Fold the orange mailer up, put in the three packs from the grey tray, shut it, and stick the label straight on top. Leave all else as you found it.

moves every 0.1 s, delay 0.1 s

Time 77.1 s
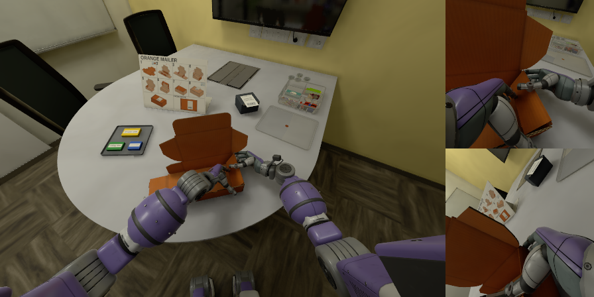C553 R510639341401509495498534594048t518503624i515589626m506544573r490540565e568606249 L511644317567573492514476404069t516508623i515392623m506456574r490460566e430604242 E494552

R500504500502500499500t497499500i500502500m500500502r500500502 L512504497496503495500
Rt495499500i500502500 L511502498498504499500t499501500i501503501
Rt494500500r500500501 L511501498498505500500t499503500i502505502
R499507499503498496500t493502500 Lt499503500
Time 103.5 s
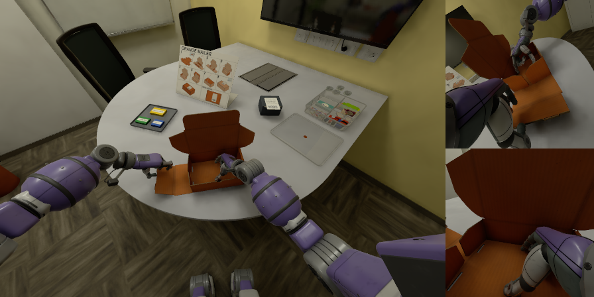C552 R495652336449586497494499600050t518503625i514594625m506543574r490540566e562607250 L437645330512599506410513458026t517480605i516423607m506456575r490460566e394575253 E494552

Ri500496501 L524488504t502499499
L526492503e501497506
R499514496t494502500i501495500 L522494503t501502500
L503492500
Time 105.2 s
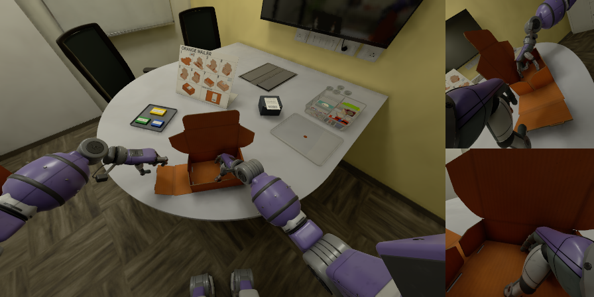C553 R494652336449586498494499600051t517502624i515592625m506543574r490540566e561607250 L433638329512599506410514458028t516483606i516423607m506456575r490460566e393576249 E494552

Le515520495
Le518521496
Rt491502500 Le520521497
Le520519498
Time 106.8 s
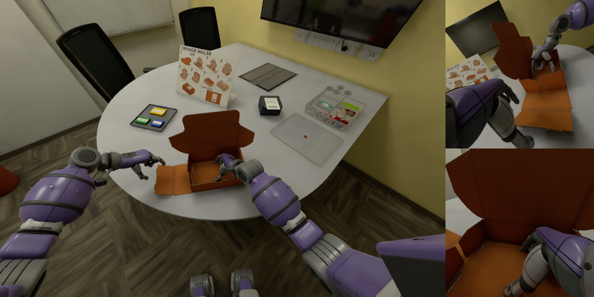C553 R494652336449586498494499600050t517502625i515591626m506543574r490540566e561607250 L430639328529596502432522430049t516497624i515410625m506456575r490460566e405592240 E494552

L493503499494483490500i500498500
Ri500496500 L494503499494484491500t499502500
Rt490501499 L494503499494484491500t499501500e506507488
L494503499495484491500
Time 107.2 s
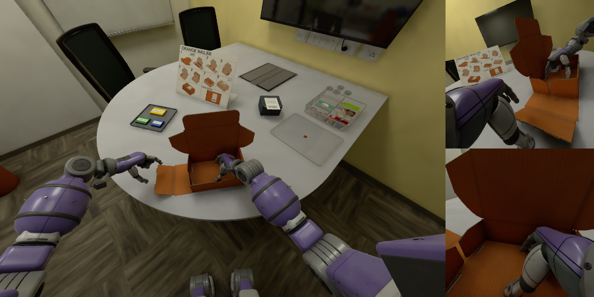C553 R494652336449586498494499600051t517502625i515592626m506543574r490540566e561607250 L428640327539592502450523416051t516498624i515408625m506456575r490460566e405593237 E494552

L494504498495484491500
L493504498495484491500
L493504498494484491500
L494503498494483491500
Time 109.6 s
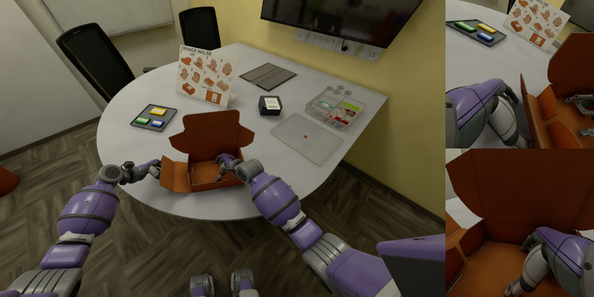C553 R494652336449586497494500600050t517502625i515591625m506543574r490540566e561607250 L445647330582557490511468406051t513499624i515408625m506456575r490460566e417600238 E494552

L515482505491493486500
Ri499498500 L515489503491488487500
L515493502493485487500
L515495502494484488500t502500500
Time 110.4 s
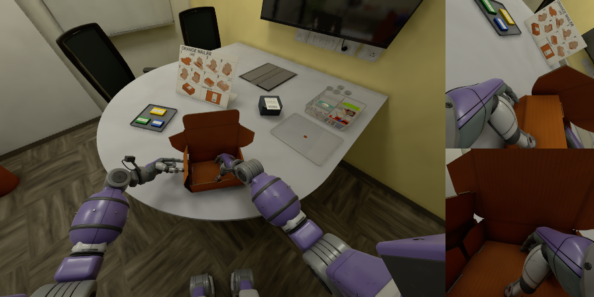C553 R494652336449586497494499600050t516502624i515591625m506543574r490540566e561607250 L458637333596523518528447420052t517499624i515408625m506456575r490460566e427605230 E494552

L514502501504481494500t499499500
Ri500498500 L514503500504480494500e530508475
L514503500505481495500t498499501e523505477
L514504500509486498500e510501482
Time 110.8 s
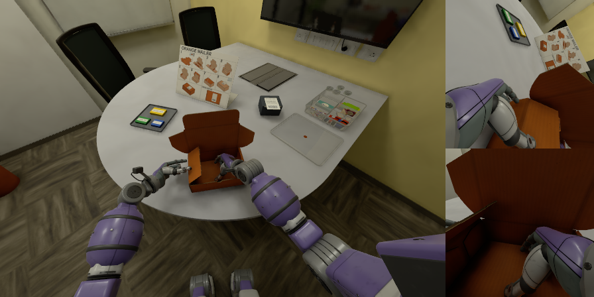C553 R494652336449586497494500600050t517502624i515591625m506543574r490540566e561607250 L464637334589514544544449426052t517499624i515408625m506456575r490460566e437609220 E494552

L512506500512491502500e498499489
Rt491500500i499498501 L507508499510496505500t497498500
R501511495 L504509499505500505500
R502495495500497496500 Lt495499500
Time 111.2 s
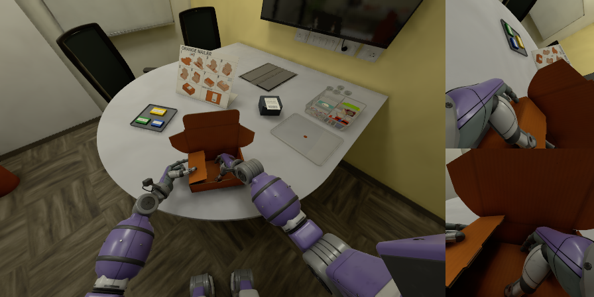C553 R494652336449586497494500600050t516502624i515592625m506543574r490540566e561607250 L466638334584510553552460425051t519498625i515408625m506456575r490460566e436608217 E494552

R503476495501494494500 Lt493499500
R501458497502494494500t494498499i500499500 L502503500500501501500t493499500
R497454497501495495500t504499500 Lt492498500
R491457498500497496500t507500500i501502499
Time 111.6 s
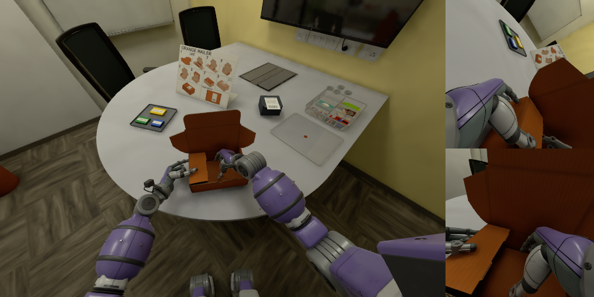C553 R494639334457590495487500599050t509502624i515590626m506543574r490540566e564606252 L466639334584511552552461424051t517498625i515408625m506456575r490460566e436608217 E494552

R485461498500499497500 Li501501501
R473475495i500501500e485498513 Lt493499499
R466490493500500499500e486497514 Lt493499499
R475499496e492497511 Lt497498500i500503500m500500499
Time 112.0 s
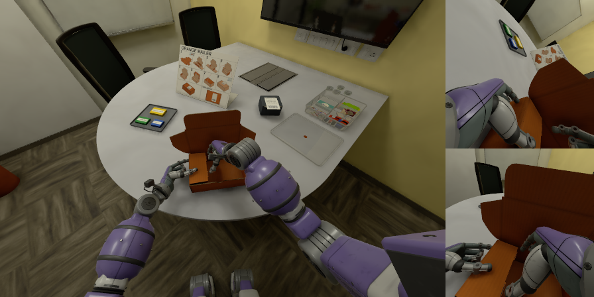C553 R487628332460591495486500599051t515502624i515592625m506543574r490540566e560606257 L466639334584511552552461424051t517498625i515408626m506456575r490460566e436608217 E494552

Lt498493500i500508500m500500497r500500498
Lt499489500i501512500r500500497
Lt498490500i500509500m500500497r500500497
Lt497494500i500504500m500500497r500500497
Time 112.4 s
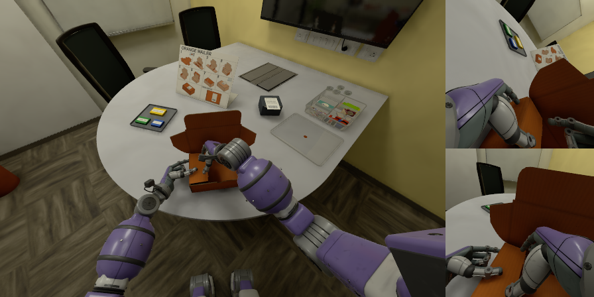C553 R482628332460591495486500599050t515502624i515592625m506543574r490540566e558605260 L466639334584511553552461424045t518495625i516414626m506456571r490460563e436608217 E494552

Lt497497500i499500500m500500497r500500497
R500502500 Lt497498500i500498500m500500497
Lt496499500i500498500r500499499
R500502500 Lt496500500i500498500m500500501r500499500
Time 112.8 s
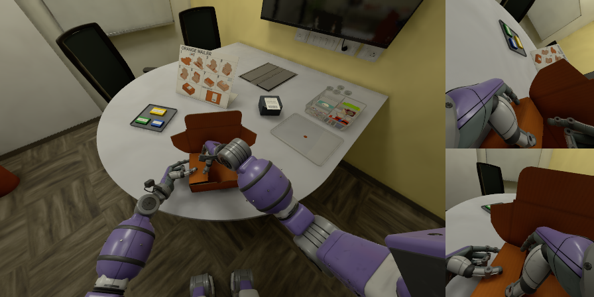C553 R482628332460591495486500599050t515502624i515592625m506543574r490540566e558605259 L466639334584511552552461424047t519496624i515413626m506456568r490459560e436608217 E494552

Li500498500r500500502
L500503500t496500500i500498500m500500503
Lr500500502
R500507500500501502500 Lt496500500i500499500m500500502r500500502
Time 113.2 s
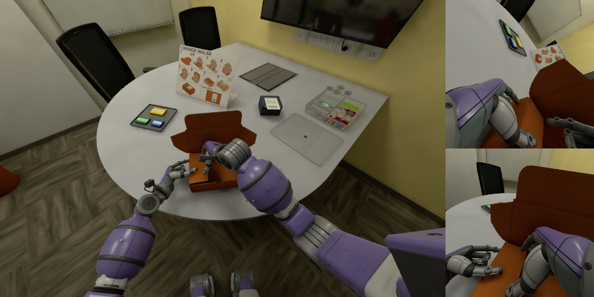C553 R482628332460591495486500599050t515502624i515592625m506543574r490540566e558605259 L466639334585511552552461424049t519497624i515410626m506456571r490459562e436608217 E494552

R499520500499503504500 Li500499500m500500502
R497530499499503507500e503504488
R495532499499502509500e505503490 Lt496501500i500498500m500500503r500500502
R492533498499501511500e507501494 Lt496501500m500500502
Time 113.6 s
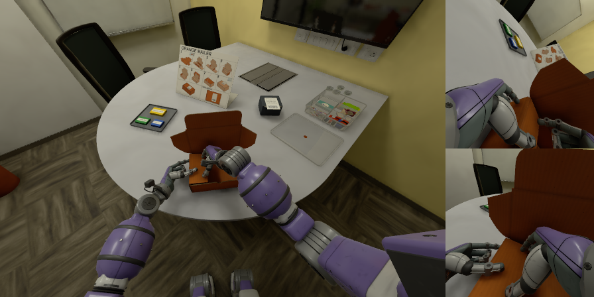C553 R481638332452587495489500599051t515502624i515592625m506543574r490540566e559606255 L467639333585511552552461424050t518497625i515409626m506456573r490459564e436608217 E494552

R487531498498501513500e503501496 Lt496501500
R484528498498500516500 L501502500501502501500
R481523497498500517500t499500501 L502504502502504503500t496500500
R482516497499500514500 L502505502502505503500
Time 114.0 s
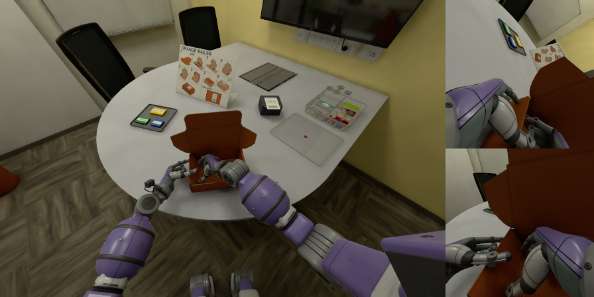C553 R474648331435575493489500599051t515501624i514592625m506543574r490540566e559606255 L467640334586512550551463422053t517500625i515408626m506456574r490459566e434608218 E494552

R484509497499500508500
R489503498 L502506500501503503500t494498500
R493501499 L503510500502504508500t493497499
Ri503497501 L503515499502505512500t491496499
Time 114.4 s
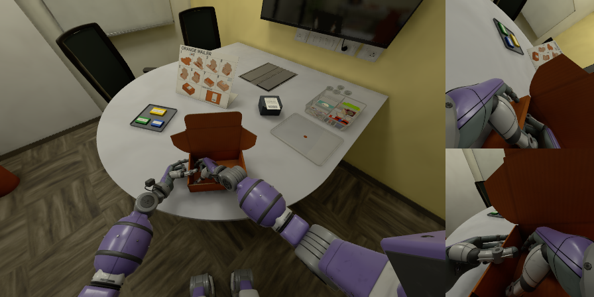C553 R471650330429570493490500600052t514502625i513594625m506543574r490540566e557606255 L466641334586516548550467420056t522502624i516408626m506456574r490459566e432607220 E494552

Rt501500499 L503518498502505513500i499501500
L503517498502505511500t482493500
R498499501 L503514498t477492500
Ri502498500 Lt473491501i499502500
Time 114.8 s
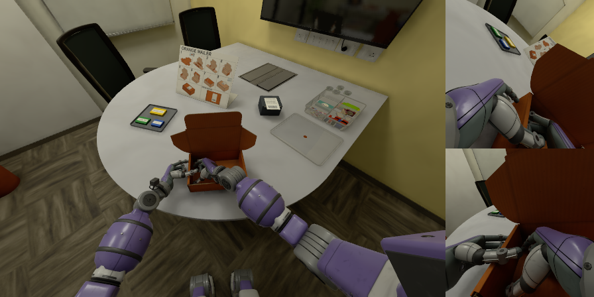C552 R470650330430571492490500599051t515502624i515592626m506543574r490540566e557607255 L466644335586527544551474418057t533503623i515407625m506456574r490459566e431607222 E494552

Lt470489500
Lt468488500
Lt466485500i500502500
Ri502497500 Lt464485500
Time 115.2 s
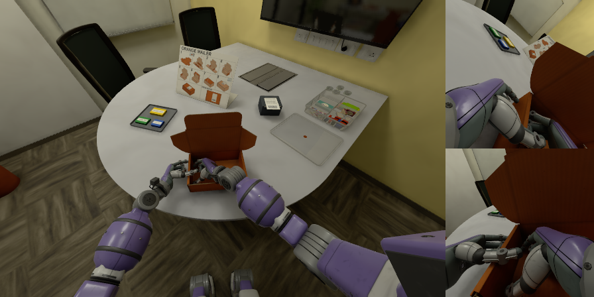C552 R470650330430571492490501599051t515502624i515592625m506543574r490540566e557607255 L466644335586528544550474418057t532504623i514408625m506456574r490459566e431607222 E494552

Lt464484499
L504511497t465483499
Lt465481499i501503500
Lt465481498
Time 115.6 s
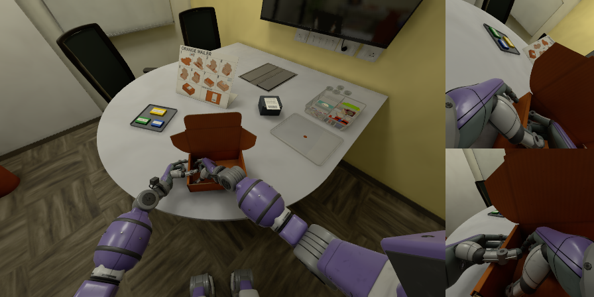C552 R470650330429571492490501599050t515502624i515591625m506543574r490540566e557607255 L466644335586528543550474417057t530503623i514407625m506456574r490459566e431607222 E494552

R507499503500501498500i501498501 L503507497501498497500t465481498
R522497504501503495500 L501499498500495491500t465480499
R536497505501504492500i500500501 L500491499499492486500t467482498
R542498506501502489500i499502500 L499485500499491485500t473483498i501503501
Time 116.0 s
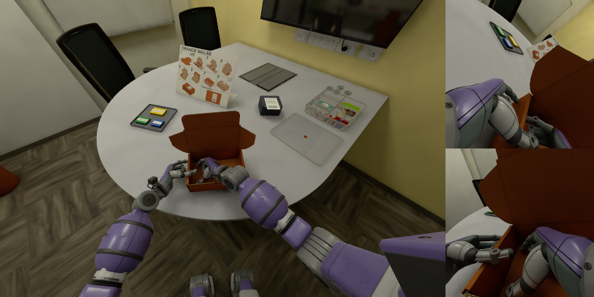C553 R478649331434575495493500600050t515502624i516590626m506543574r490540566e561607252 L465641335585520549553464423050t514497624i515409625m506456574r490459566e435608219 E494552

R542499505501500488500 L500476497501494488500t496493497i500507492
R540500504501500488500 L502465492503499494500t510496498i500508498e497497485
R533506503501500490500 L502463490504503502500t513496501i500510500m500500498r500500498e486495487
R522516502501500493500 L502472493504507509500t507494500i501508501m500500497r500500497
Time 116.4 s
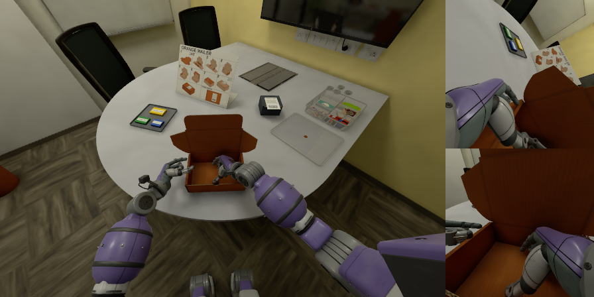C553 R495650332447584497494499600051t515502624i515592626m506543574r490540566e570605251 L465629332584513552553460425036t513488622i515418623m506456574r490459565e437608213 E494552

R512519500500500495500 L502480498504509513500t502507499i500496496m500500501r500500501
R505513499 L502483501503510514500t501506493i500495492m500500502
Rt495502501 L502484501503511514500t500505493i500496492
R502512498 L502484501503511514500t500498492i500502493
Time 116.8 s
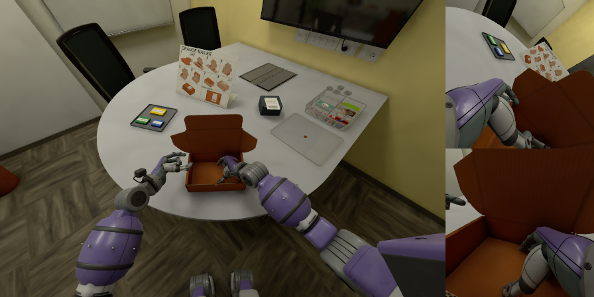C553 R498652333449586498494499600052t520500624i518591626m506543574r490540566e571604252 L467622331587527541548473416039t515491617i516418615m506456574r490459566e430606216 E494552

Rt492502500i497501499 L503483501503510514500t500495491i500504492
Rt491502500 L503483502503510514500t501493492i501504495
R502512498t490503500i496502499 L503483502503510514500i501504497
Rt489503500 L503483502503511514500t500496497i500504499
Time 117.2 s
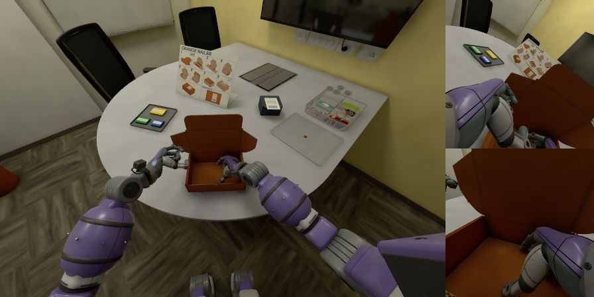C553 R498652333449586497493499600052t520501624i518591625m506543574r490540566e571604252 L468615331585543531540486409029t516484608i516423608m506456574r490459566e423604221 E494552

Rt488503500i495501500 L504483501502511514500t500496499i500505500
Rt487503500 L504484501502510514500t500495499i500505500
Ri494501499 L504484501503510514500t501496500i501505500
Rt486504499i494501499 L504483501503510514500i501505500
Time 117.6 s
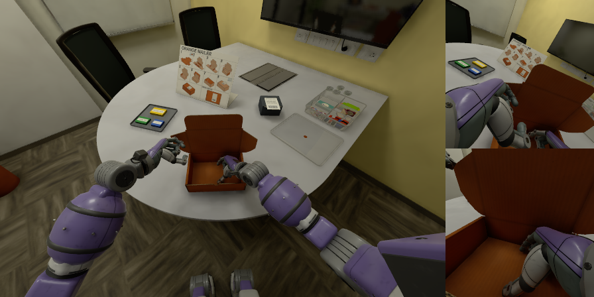C553 R498652333449586497493499600052t519501625i517591626m506543574r490540566e571604252 L469610330579557521529495404022t516479606i517428608m506456574r490459566e418602226 E494552

L504483501503511514500i501505500
Rt485505499 L504483502503511514500t500499500i500505500
Rt485505499i495501500 L505482504502509515500t500496500i500505500
L507480507502507515500t500496500i500505500
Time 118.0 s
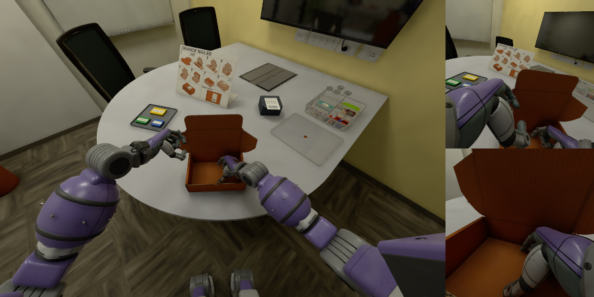C553 R497652333449586498494499600052t518501625i515592625m506543574r490540566e571604252 L470602330567573513513505401016t517476606i517435608m506456574r490459566e411597237 E494552

Rt485505498 L510477512501504516500t501496500i501505500
Rt484505498 L511475518501501517500t501496500i501505500
L512473522501499517500t501496500i501505500
Ri497499499 L512472523501499518500t500496500i500505500
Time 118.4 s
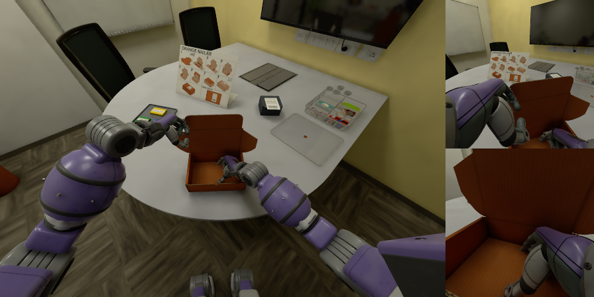C553 R497652334449586498494499600053t516501624i513594625m506543574r490540566e571605252 L473594335551585512509509401008t518471607i519440608m506456574r490459566e412594249 E494552

Rt485506499i498498499 L512472523501498518500t500496500i500505500
L512473523501498517500t500496500i501505500
Ri499497500 L514480525500498517500t500496500i501505500
Rt485507499i499496501 L515492527500498518500t500496500
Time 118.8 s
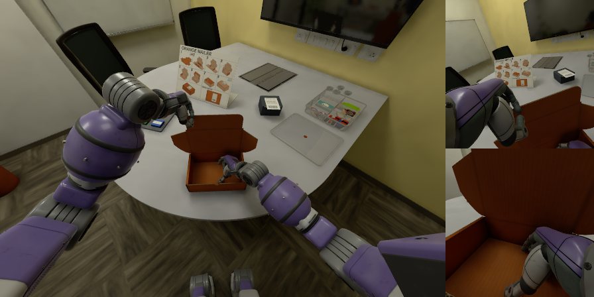C553 R498652334449586497494500600053t515501624i513594624m506543574r490540566e571604252 L478582345526596515508513401000t518466607i519447608m506456574r490459566e421584273 E494552

Ri500496501 L513500523500498515500t500496500
Ri500495501 L506502512t500496499
Lt500496499
Lt500495500
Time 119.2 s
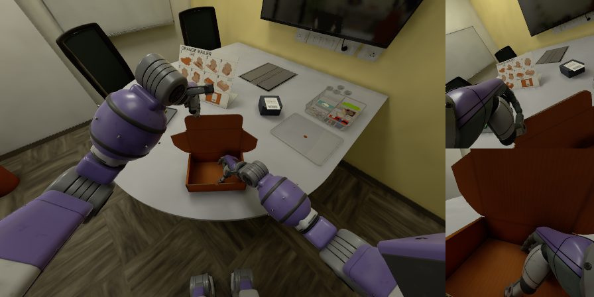C553 R498652334449586498495500600053t516501624i514594625m506543574r490540566e571604252 L480582351512598515508514401000t518462606i520449608m506456574r490459566e427579280 E494552

Rt485508499i500494500
L501505501499502500500t500498499i500503498m500500499r500500499
Ri500494501 L502512499499504500500t500498498m500500497r500500497
Ri500494501 L502515495500504500500
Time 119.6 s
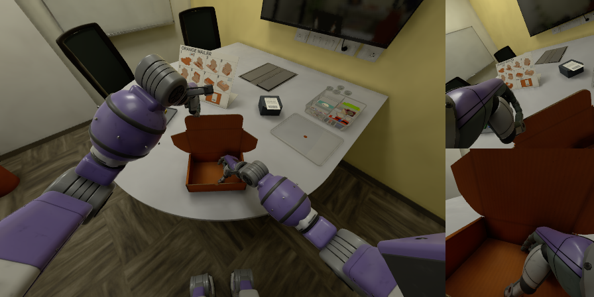C553 R498652334449586497495500600053t516500624i514593625m506543574r490540566e571604252 L481584351513598514506513401000t517460607i519449608m506456573r490459565e426580279 E494552

Ri500493501 L502512490501503500500m500500497r500500497
L501508486m500500497r500500497
Rt486509499i500493501 L501507483t501492496i502509495
L501508482501500500500t502486491i503514490m500500497r500499498
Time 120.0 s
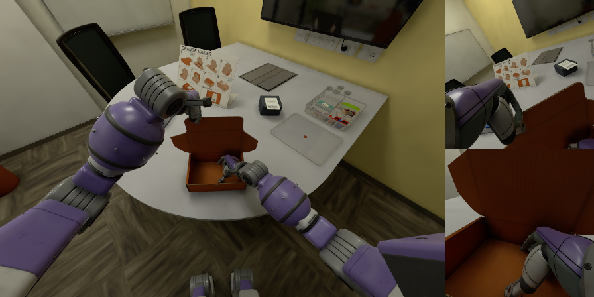C552 R498652334449586497495500600052t516501624i515593625m506543574r490540566e571605252 L481586345514598516503515401000t517460605i519448608m506456569r490459561e424583275 E494552

Ri500492501 L501510482502500500500t503483489i504517488m500500497r500499498
Rt486509500 L501512482504500500500m500500497r500499497
Ri500492501 L501516483506500501500m500500497
L501520484508500501500r500499498
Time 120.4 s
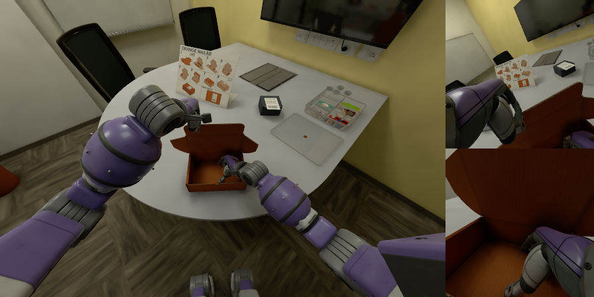C552 R498652334449586497495500600051t516502625i515591626m506543574r490540566e571604252 L481588338514596523503523403000t517459604i519449606m506456565r490458558e421587269 E494552

L501524485511500501500m500499498r500499498e486514469
L500527488514500501500m500499498
Rt487508498 L500527491517500501500
L500525493519500501500
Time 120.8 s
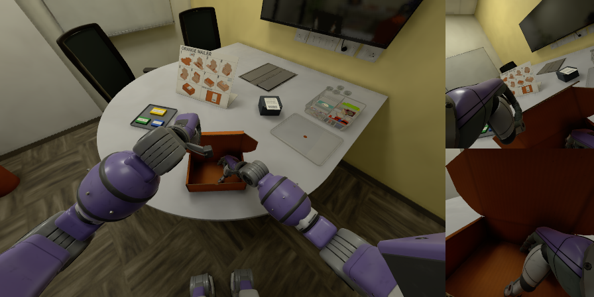C552 R498652334449586497494500600050t516502625i515590626m506543574r490540566e571604252 L481594333513591539503539408000t517459605i519449607m506455563r490457556e417591260 E494552

L500525494520500501500
Ri499496500 L500526497521500501500
L500527500521500501500e501511464
L500527502520500501500e505510469
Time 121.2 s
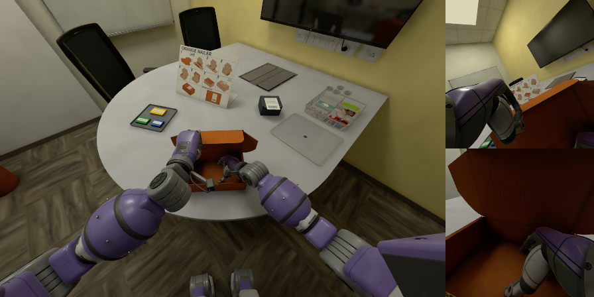C552 R498652334449586498495499600051t516501624i515591626m506543574r490540566e571605252 L481603332512574566503566425000t517459605i519450607m506455563r490457556e414598240 E494552

Rt487509500 L499528505521500501500t502485491i503514490m500499499r500499499e510510474
Ri499496500 L500514503t502490494i503510493m500499497r500499498e508507485
L500490500498500500500t501495497i501505496r500499498e500500501
Ri499497500 L500468500487500499500t501501499i501501499m500499498r500499498e494493519
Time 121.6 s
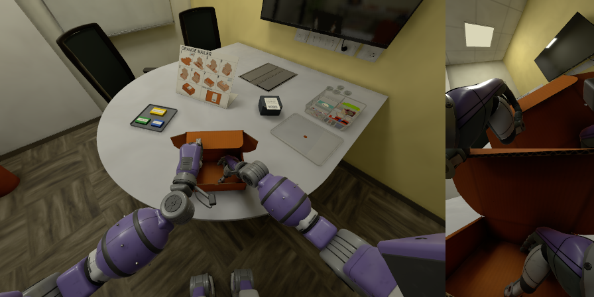C553 R498652334449586497494500600050t516501625i515590625m506543574r490540566e571604252 L481606332511563577503577436000t517459605i519449607m506454560r490456554e416600234 E494552

Rt488509499 L500462502482500499500t500502500i501500500m500501502r500500501e494489532
L501465500481500499500m500502505r500501503e498489536
Ri499498500 L501469495481500499500m500502506r500502504
L501479492485501500500t500499500r500502504
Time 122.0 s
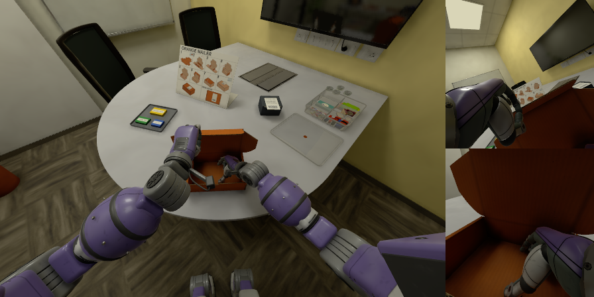C553 R498652334449586497494500600051t516501624i515591625m506543574r490540566e571604252 L481593331512580558504559419000t517461605i520449607m506456564r490457557e415597247 E494552

L501490495t501493496i501506495m500500503r500501503
Ri498498501 Lt502486492i502512491m500500501r500500501
Lt502486491i501512491m500499498r500499498
Lt502491495i500508495m500500497
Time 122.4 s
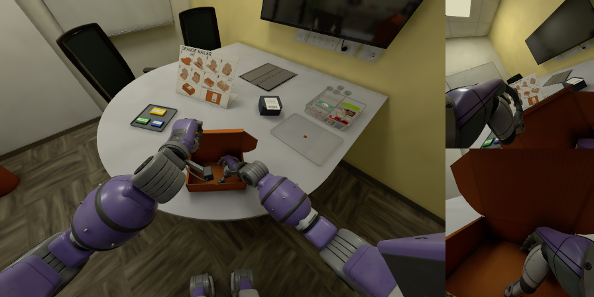C553 R498652334449586498494499600050t516502624i515591626m506543574r490540566e571604252 L482590329512584553503553415000t516459604i520450606m506456566r490458559e416596250 E494552

Lt502496498i501504498m500500497r500499497
Rt489508500i498499500 Lt502501500i501499500m500500497
L500502503t501502500m500499499
Ri498499499 Li499499500m500500502r500501501
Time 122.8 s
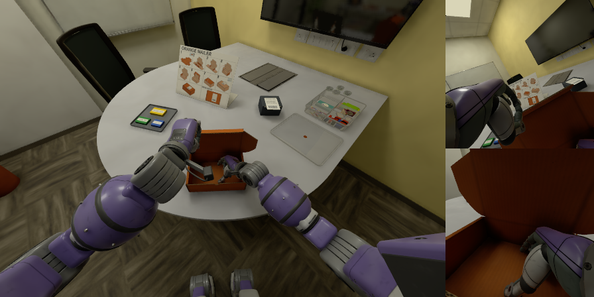C553 R498652334449586498494499600050t516502625i515591626m506543574r490540566e571604252 L482590329512584553503553415000t517461605i521448607m506455562r490457556e416596250 E494552

Ri498500499 L500501502m500501504r500501503
Lt501494497i501506497m500501504r500501504
Lt503487493i503512492m500500502r500500502
L497502502499500499500t503485490i503514489m500499499r500500499
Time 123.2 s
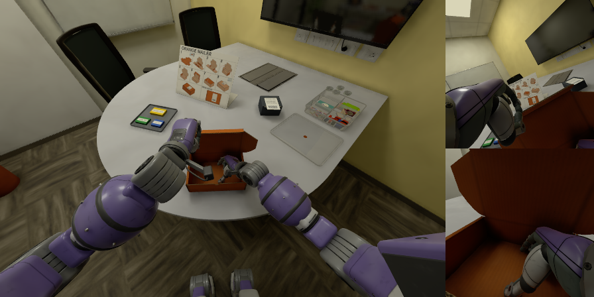C553 R498652334449586497494500600050t516502625i515591625m506543574r490540566e571604252 L482590329512584553503553415000t517460604i521450606m506456567r490458559e416596250 E494552

L482509506494502494500t502489493i501509493m500500497r500499497
Rt490508500i498500500 L465517511489504489500t502494497i502505497m500500497
L455520513487505486500t501499499i501500499m500500497r500499498
Rt490508499 L453520513487506485500t500502501i499498501m500499497r500499498e453465481
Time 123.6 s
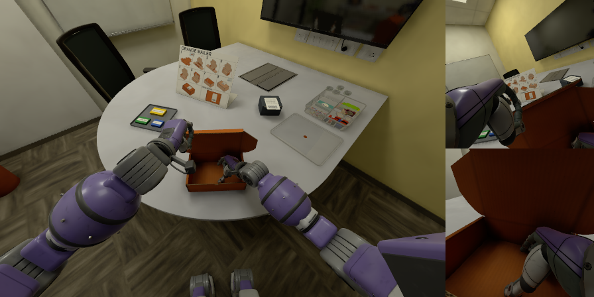C553 R498652334449586497494500600050t517502625i515591625m506543574r490540566e571604252 L470596332525587542505542409000t517460604i523450606m506456563r490457556e403589245 E494552

L455519513487506486500i498497501m500499500r500500501e458463485
Rt490507499 L455520514487505486500t500502501m500500503r500501502e465462490
Ri498500500 L457521514487505485500t501494497i501506497m500501505r500502504
L459524516487505485500t502487492i502513491m500501503r500501502
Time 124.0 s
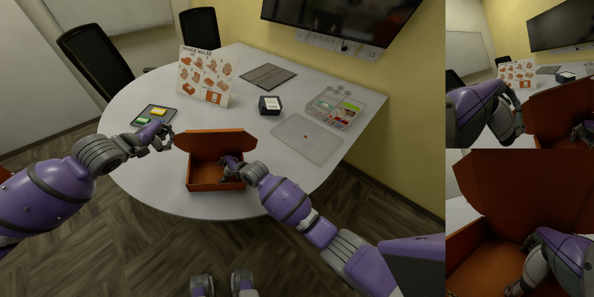C553 R498652333449586497494499600050t517502624i515591625m506543574r490540566e571604252 L455602336543587525504526404000t517461605i521447607m506455564r490457557e391577241 E494552

L473529522487503485500t503484490i502514490m500500499r500500499
L487536528487501485500t502489494i501510494m500500497
L500537528488501486500t503494497i502505497r500499497
Rt491507500 L504531523490501489500t502499499i501501499m500500497
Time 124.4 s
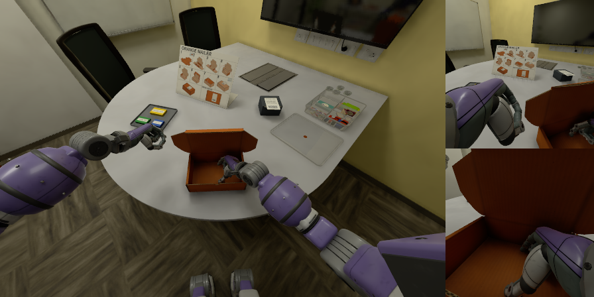C553 R498652333449586498494499600050t517502624i515591625m506543574r490540566e571604252 L446616345563577506504505400000t517459604i521450606m507456564r490458557e391573248 E494552

Ri498501500 L510518513494500494500t501502501i500498501m500499498r500499498
L513508505i498498501m500499501r500500501
L513503498m500500503r500501503
Rt491507500 L510502493500498501500t501498498i500503498m500501505r500501504
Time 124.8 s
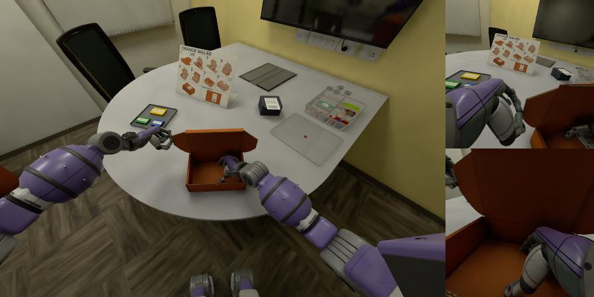C553 R498652334449586498494499600050t517502624i515591626m506543574r490540566e571604252 L450621348567574503504500400000t517461605i521448606m506455564r490457557e395576253 E494552

L510502488500497500500t501491494i501508495r500501503
Rt491506500 L510502485500496500500t502489493i502509494m500500499r500500499
L510502484499495500500t501494497i502505498m500500497
Ri500499500 L511503484499494500500t500499500i501500501r500499497
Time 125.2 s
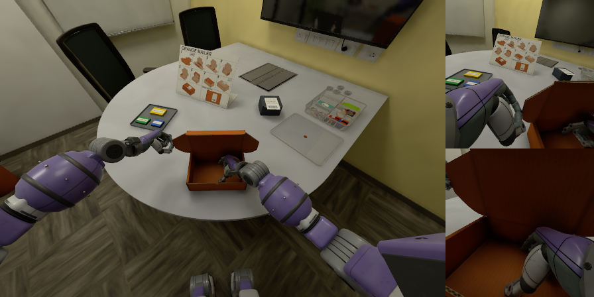C553 R498652334449586498494499600050t517503624i514593625m506543574r490540566e571604252 L453621342566575506510500400000t517460604i521450605m507456565r490458558e393576247 E494552

Rt491505501 L517502482500492499500t500502501i500498502m500499498r500499498
Ri500498500 L522501481500490500500m500499500r500500501
Rt491504500 L527501484500488500500m500500502r500501502
L526500488500488500500t501497498i500501500m500501504r500501503
